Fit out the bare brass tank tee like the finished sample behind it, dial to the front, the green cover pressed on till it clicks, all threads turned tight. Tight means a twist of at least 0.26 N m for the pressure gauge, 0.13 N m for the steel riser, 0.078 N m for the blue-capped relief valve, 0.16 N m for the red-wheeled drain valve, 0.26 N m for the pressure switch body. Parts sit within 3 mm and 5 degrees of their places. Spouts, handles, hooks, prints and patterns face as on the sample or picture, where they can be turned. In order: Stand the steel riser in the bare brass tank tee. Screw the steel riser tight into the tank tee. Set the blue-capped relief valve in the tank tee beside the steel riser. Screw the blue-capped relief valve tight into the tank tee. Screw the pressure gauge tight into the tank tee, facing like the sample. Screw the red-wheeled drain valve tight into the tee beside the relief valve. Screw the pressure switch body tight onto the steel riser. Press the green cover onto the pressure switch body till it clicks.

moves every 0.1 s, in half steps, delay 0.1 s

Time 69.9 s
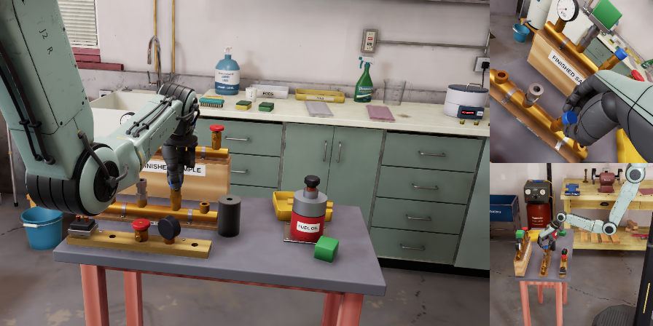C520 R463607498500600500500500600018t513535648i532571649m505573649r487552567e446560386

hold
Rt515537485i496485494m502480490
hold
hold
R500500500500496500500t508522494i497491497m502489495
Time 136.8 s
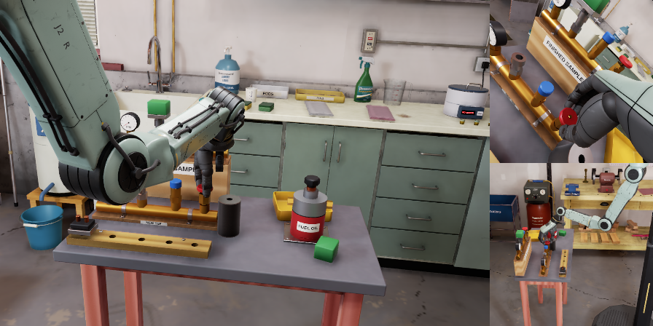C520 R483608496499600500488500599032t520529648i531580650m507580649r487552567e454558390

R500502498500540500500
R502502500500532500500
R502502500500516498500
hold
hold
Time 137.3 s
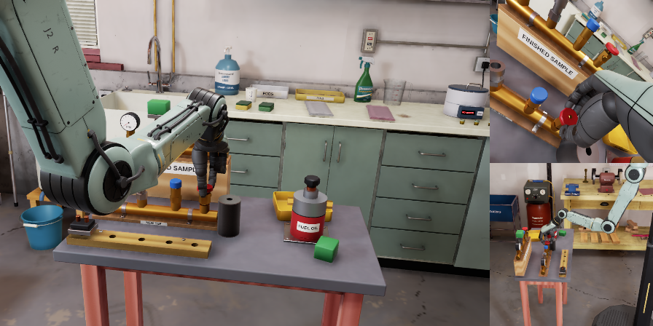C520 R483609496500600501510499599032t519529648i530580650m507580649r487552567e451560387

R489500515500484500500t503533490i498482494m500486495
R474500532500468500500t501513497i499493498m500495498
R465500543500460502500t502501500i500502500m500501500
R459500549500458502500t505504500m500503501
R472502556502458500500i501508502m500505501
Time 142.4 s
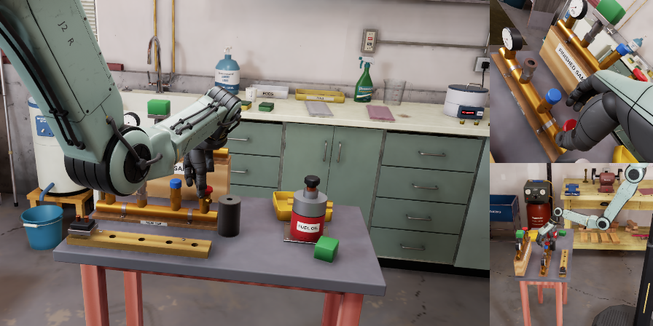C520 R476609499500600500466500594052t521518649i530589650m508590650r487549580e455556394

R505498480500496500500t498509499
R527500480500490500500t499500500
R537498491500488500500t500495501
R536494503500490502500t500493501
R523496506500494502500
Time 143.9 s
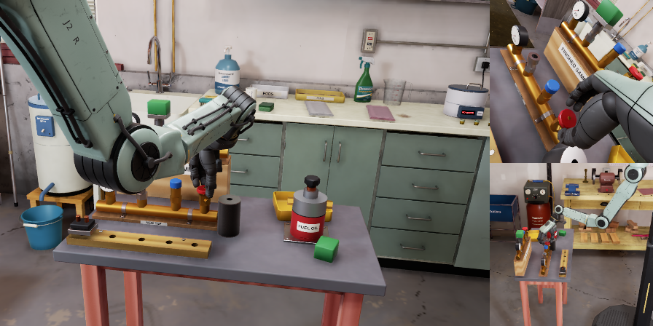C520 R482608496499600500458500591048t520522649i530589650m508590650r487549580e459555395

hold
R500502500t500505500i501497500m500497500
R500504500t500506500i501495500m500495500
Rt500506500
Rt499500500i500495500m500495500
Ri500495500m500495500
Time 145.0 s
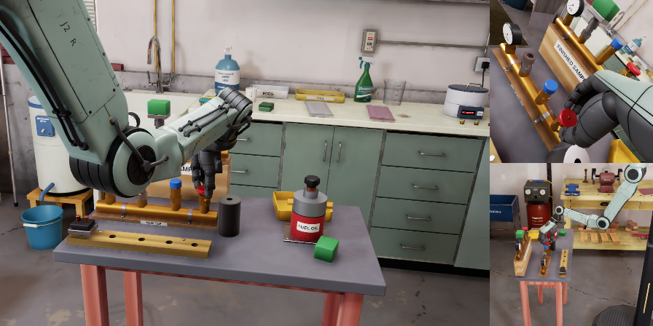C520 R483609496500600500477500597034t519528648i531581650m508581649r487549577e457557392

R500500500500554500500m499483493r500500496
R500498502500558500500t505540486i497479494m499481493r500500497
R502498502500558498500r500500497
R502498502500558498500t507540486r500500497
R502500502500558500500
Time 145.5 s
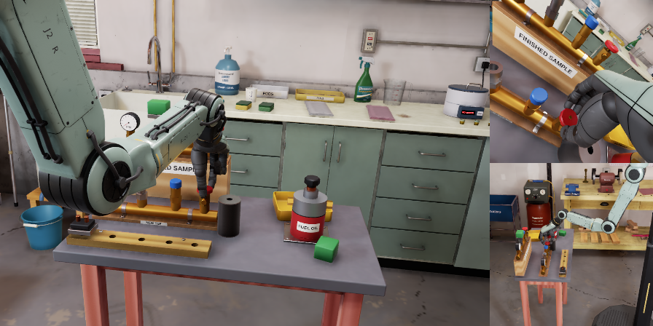C520 R482609496500600500525500597033t516529648i532580650m508581649r487549573e449560386

R502500500500558500500r500501497
R504500500500558498500
R502498500500550498500t514540485r500501497
R502498500500536500500
R504498500498526500500t520540486m499481492r500501498
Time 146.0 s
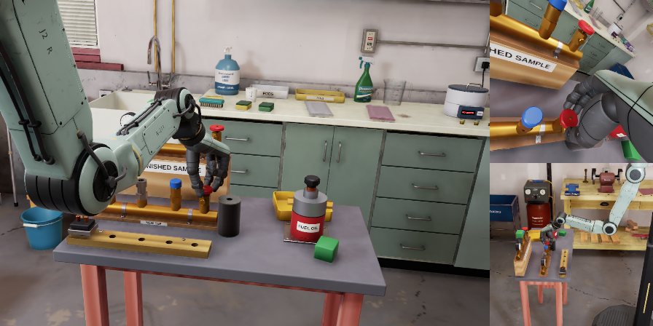C520 R483609497500600501565499576030t508530647i533578650m508580649r487550569e446560387

R500500500500490500500
R496500502t521540486i495480493r499502499
R496500502500494500500
R494500504t518540485i496478492m500485494
hold
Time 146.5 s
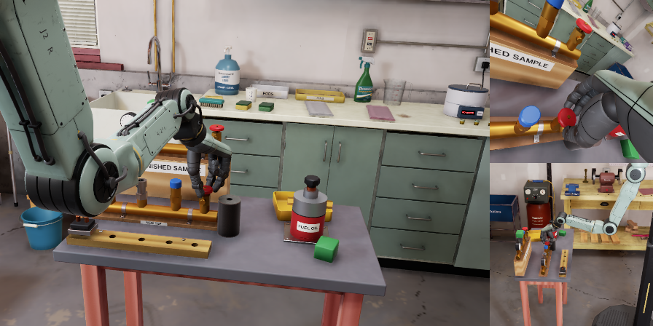C520 R483609496500600501561499579030t513530648i532580650m507578649r486552567e446560386

R492500505
R488500507498500502500t519541485i495478492
R486502507498504502500
R486502507498514500500t520540485
R488502507500522500500
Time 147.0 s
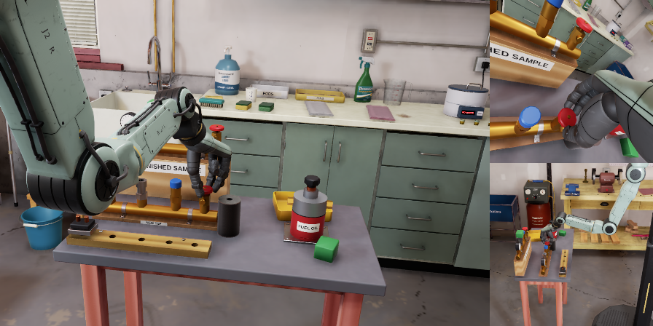C520 R483609496500600500565500576030t512530648i531580650m508578649r486552567e446560387

R488500507500530500500t523541484m499484493
R488500507500528502500
R490500507500516502500
Rt516541484
R496500500t500534487m500481492
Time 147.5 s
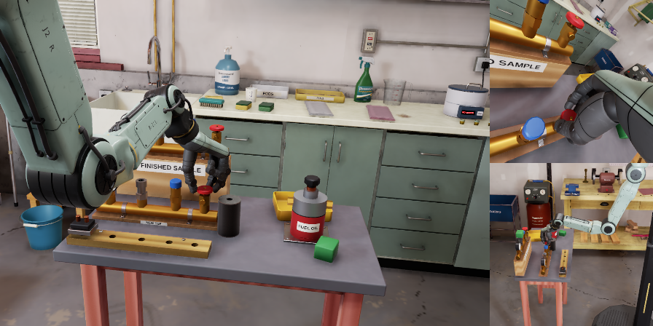C520 R483609498500600501576499564000t539558639i529573648m506578649r486552567e445559390

Rt486522492i499482494m501480492
R491498493t491504500i499487496m500485494r500499501
R490488499t488488506i500499499m501497498r501498505
R488482503t488466510i501513501m501510500r501497509
R490478505498500500500t487461510i501518502m501517502r501497511
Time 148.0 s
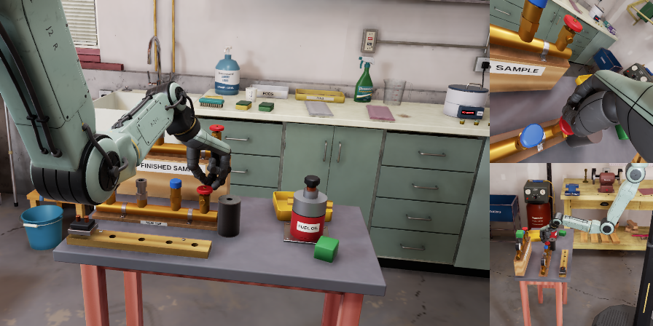C520 R482607499500600501577500564004t527552643i529573648m507576648r487550572e445559391

R496482504t492469506i501518502m501518502
R500488504t495484502m500509501r500500504
R500494500t498494500m500502500
R500496498
hold
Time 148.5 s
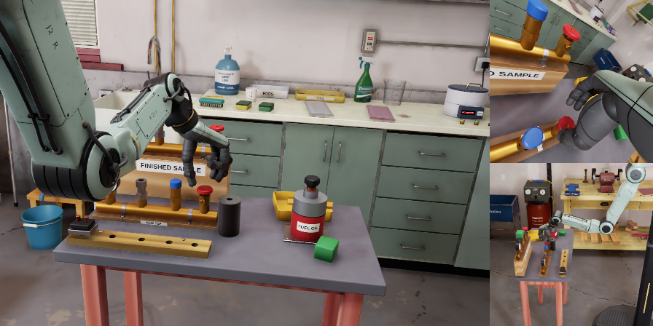C520 R482604499500600500577500564052t519521648i530591650m508592650r487548580e445558393

hold
hold
hold
hold
hold
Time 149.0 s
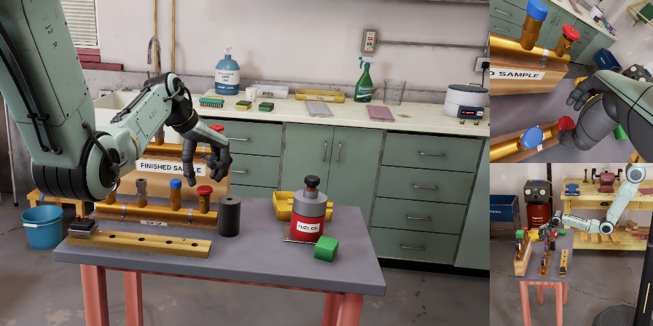C520 R482604499500600500577500564052t519521648i530591650m508592650r487549580e445558393

R498500500
hold
hold
hold
R498482498500498500500t500497500i500503500m500503500
R488466495500496500500t500493500i500507500m500506500
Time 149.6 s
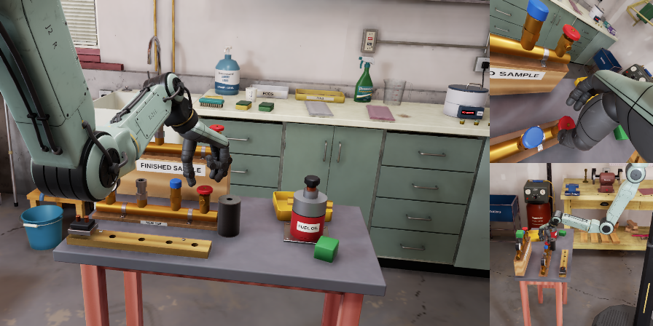C520 R481602499500600500576500565053t519520648i530592650m508592650r487549580e445558393

R461470483500488500500t500491500i500509500m500509500
R432482471500478500500
R411492462500472500500
R401498459498468502500
R399500457498468502500
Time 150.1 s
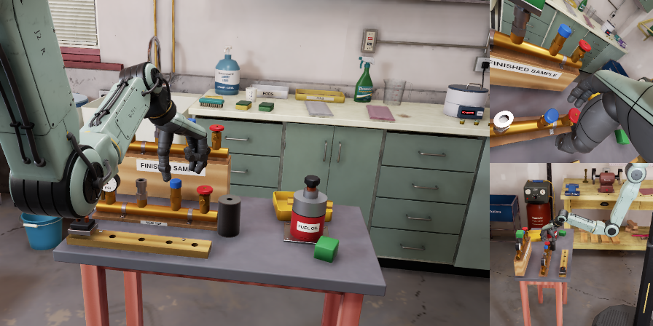C520 R463597491500600500562500579070t519512648i531601650m508601650r487549580e440562382

R399500457500468502500
R401502457500466502500
R399500459500466502500
R399500459498468502500
R399502459498468502500
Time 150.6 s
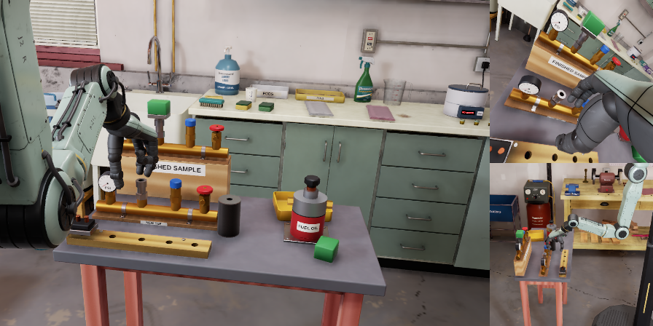C520 R435597479500600500535500594070t519512648i531601650m508601650r487549580e437565367

R401510459500466502500
R407524460500470502500
R432546471498478502500
R459564483498486502500
R481560493
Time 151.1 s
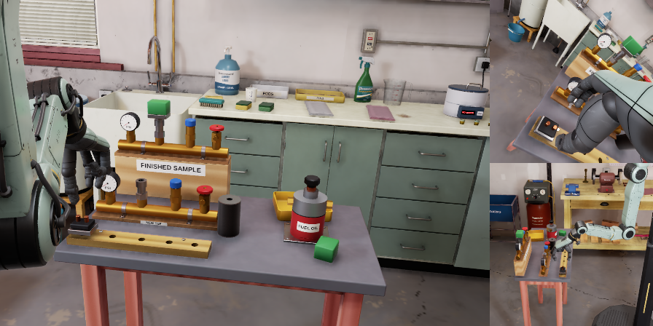C520 R414606470500600500512500599070t519512648i531601650m508601650r487549580e437565358

R496542500
R500520502
hold
hold
hold
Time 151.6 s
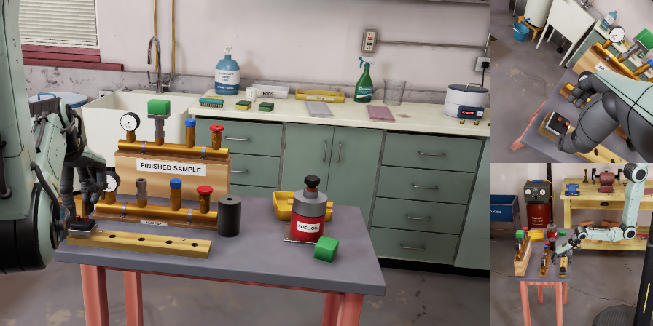C520 R414612470500600500511501599070t519512648i531601650m508601650r487549580e437565357

hold
R502512500t500505500i500496500m500497500
R502524500t500507500i500495500m500495500
R500532500i500495500
R500534500t500504500i500495500m500495500
R500536500t500504500i500495500m500495500
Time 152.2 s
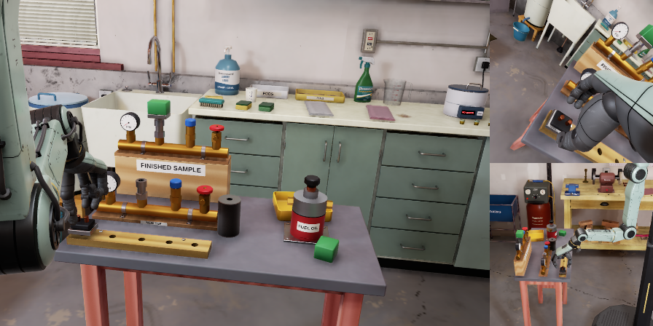C520 R414618470500600499512501599058t519518648i530595650m508596650r487549580e438565357

R500534500i500495500m500495500
R500528500t500503500i500495500m500495500
R500522498t500503500i500495500m500495500
R500516498t500503500i500495500m500495500
R500510500t500504500i500495500m500495500
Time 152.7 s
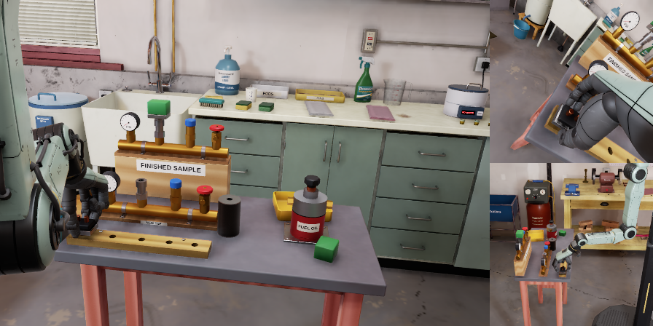C520 R414626470500600499512501599046t520523648i530587650m508588650r487549580e438565357

Ri500495500m500495500
Rt500504500i500495500m500495500
Rt500506499i500497499m500498499
Rt502522496i499491498m500492497r500500497
Rt503536489i498484495m499485494r500500496
Rt504539487i498481494m499482493
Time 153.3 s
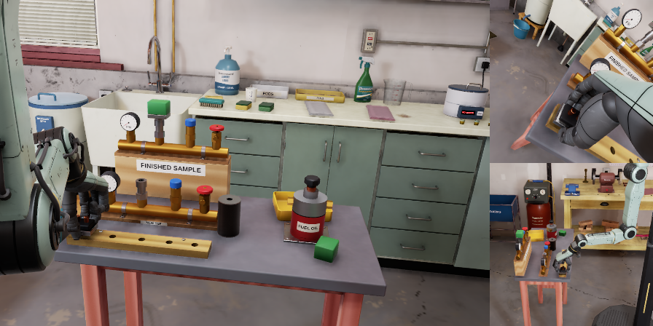C520 R414626470500600499512501599039t519526648i531584650m508584649r487549578e438565357

Rt504539487i498479494m499480493r500500496
R500496500
R500484500r500500497
R500466500r500500497
R500444500
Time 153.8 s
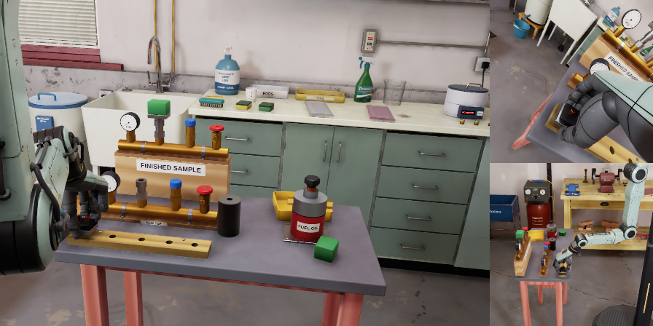C520 R414624470500600500512501599038t519527648i531583650m508584650r487549573e438565357

R500424500r500501497
R502408504500498500500
R507400510r500501497
R524410528500496500500
R543432549500494500500r499501498
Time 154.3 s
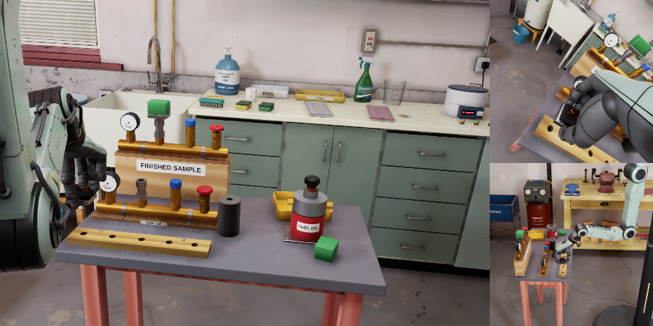C520 R416599473499600500510500600038t519526649i531583650m508583650r487550568e437565361

R561462568498492498500
R568486578498490498500
R570496579500490500500
R569498575502490500500
R563504568502492500500
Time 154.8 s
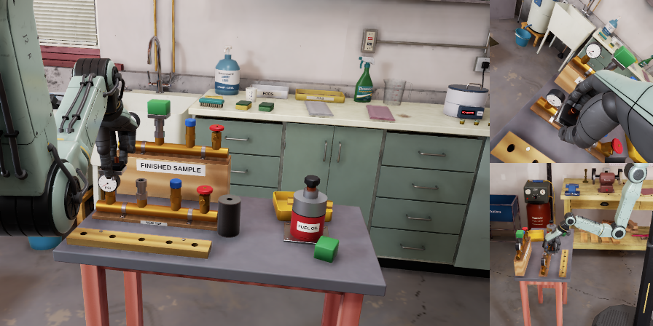C520 R432595491500600499502501600038t519526649i531583650m508583650r486551568e438562381

R550510557502494500500
R530518534
R511522513
R500516500
hold
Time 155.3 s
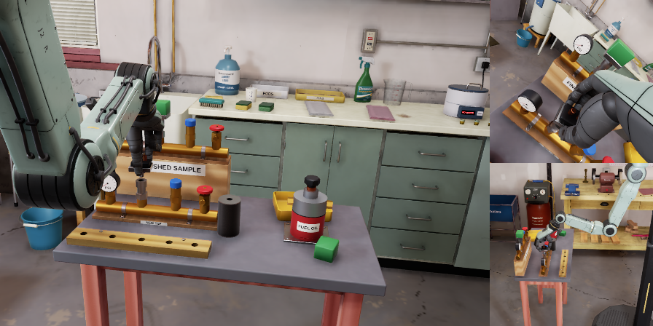C520 R441599501499600499498501600038t519526649i531583650m508583650r486551568e440560388

R500500498
R500500500
hold
R500502500500498500500
R500504498
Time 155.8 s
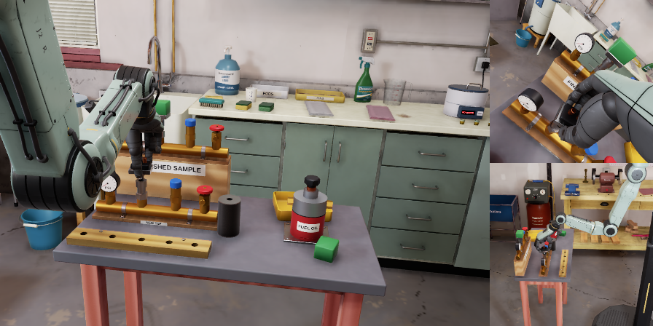C520 R441599501500600500498500600038t519526649i531583650m508583650r486551568e440560387

R500506498
R500508498
R500508500
R500508500
R500508500
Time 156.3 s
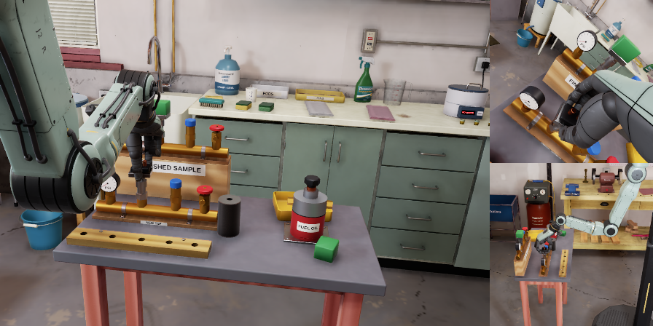C520 R441602501500600500497500600038t519526649i531583650m508583650r486551568e440561387

R500508500
R500512498
R500498500
R500498500
hold
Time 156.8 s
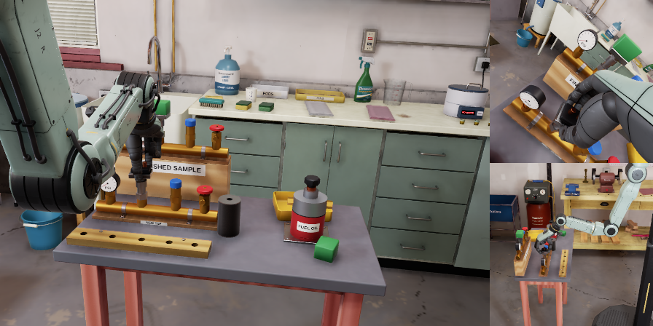C520 R441602501500600500497500600038t519526648i531583650m508583650r486551568e440560387

Rt505540486r500501500
hold
hold
R500500500500506500500
R500502498500514500500
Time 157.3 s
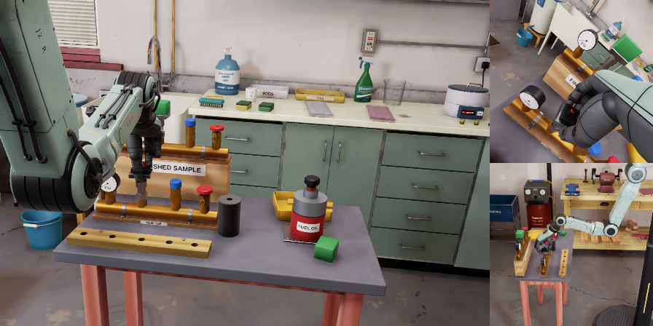C520 R441602501500600500498500600038t520527648i531583650m508583650r486552567e440561387

R500502498500526500500
R500502500500538500500
R500502500500542500500
R500502498500540500500
R500502498500540498500
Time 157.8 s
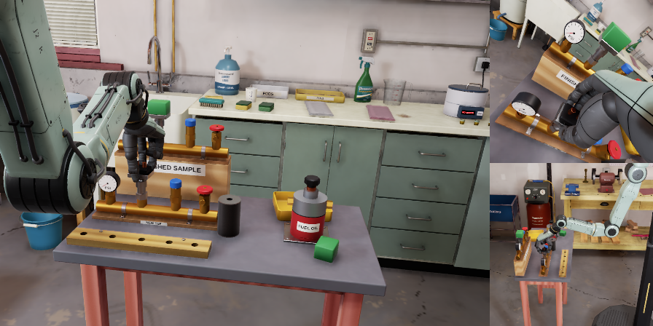C520 R441602501499600500528500596038t520527648i531583650m508584650r486552567e438561386

R500502500500536498500
R500502500500522500500
R500502500500508500500
hold
hold
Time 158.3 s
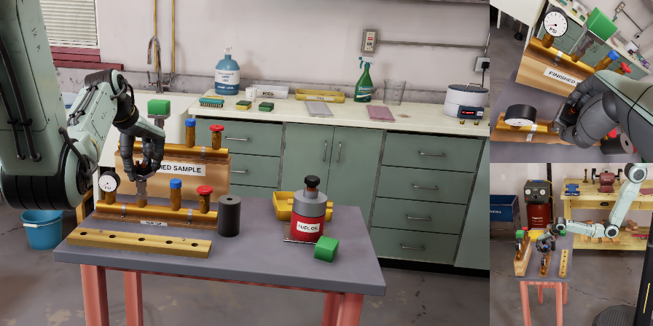C520 R442602501500600500547500588038t520527648i531583650m508583650r486552567e436560388

R500500500
hold
hold
hold
R500498500
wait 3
R500502500t503528492i498485496m500486495
R496502500500498500500t501508499i499496499m500496499
R487492511500486500500t500499500i500501500m500501500
R474482526500470500500
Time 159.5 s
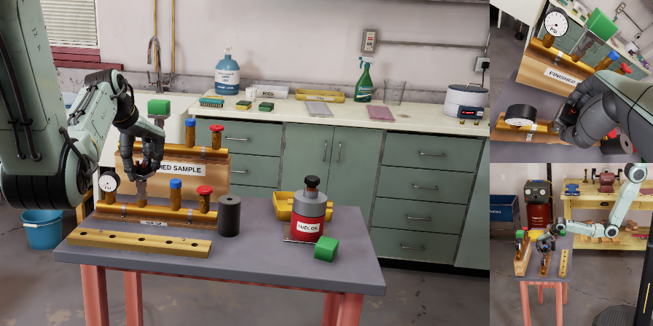C520 R441602502500600500544500590041t519525649i530584650m508584650r486552567e436560388

R471478544500462500500t501500500i500501500m500501500
R480482558500462500500i500501500m500502500
R498490560500462502500t500501499i500504500m500504500
R516498555502460502500t500498499i500507500m500507500r500498504
R537498538502460502500t498497499r501497507
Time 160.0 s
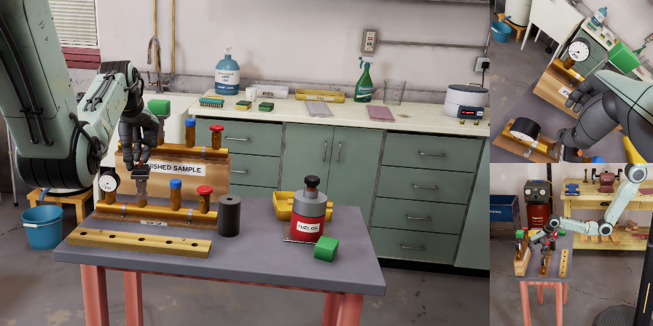C520 R437599515500600499509501600049t522521649i531588650m508588650r486551568e438555400

R547498513502460502500t497498500i500504500m500504500r501497508
R541500481502460500500t496498500r500499507
R529502456500462500500r500500505
R506502443500462500500t497496501
R484502441500464502500t499495501r500500502
